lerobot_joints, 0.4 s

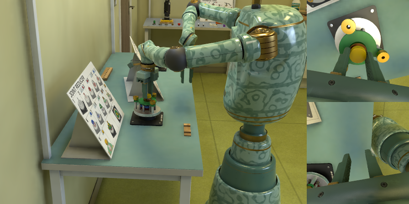R joints 107 41 -120 132 -121 81 -37, 329 -162 961, -1 -1 -100, -97 -26 1, 31. L joints 85 12 -92 78 112 -100 70, 502 26 945, 0 -1 -100, -47 -88 1, 32. Torso joints 365. Base. Camera 307 1572 1538, 10 -92 -37, -99 -11 2
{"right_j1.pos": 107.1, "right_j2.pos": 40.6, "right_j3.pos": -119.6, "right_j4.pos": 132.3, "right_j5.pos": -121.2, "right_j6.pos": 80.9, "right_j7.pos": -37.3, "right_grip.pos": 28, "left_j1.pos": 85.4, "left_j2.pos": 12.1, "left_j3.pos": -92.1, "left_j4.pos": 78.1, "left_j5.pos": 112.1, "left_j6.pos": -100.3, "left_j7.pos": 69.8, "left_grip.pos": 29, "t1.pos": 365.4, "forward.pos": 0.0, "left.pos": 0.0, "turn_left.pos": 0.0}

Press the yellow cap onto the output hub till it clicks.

{"right_j1.pos": 107.0, "right_j2.pos": 40.6, "right_j3.pos": -119.6, "right_j4.pos": 132.3, "right_j5.pos": -121.2, "right_j6.pos": 80.9, "right_j7.pos": -37.3, "right_grip.pos": 27, "left_j1.pos": 85.3, "left_j2.pos": 12.2, "left_j3.pos": -92.1, "left_j4.pos": 78.1, "left_j5.pos": 112.1, "left_j6.pos": -100.2, "left_j7.pos": 69.7, "left_grip.pos": 43, "t1.pos": 365.4, "forward.pos": 0.0, "left.pos": 0.0, "turn_left.pos": 0.0}
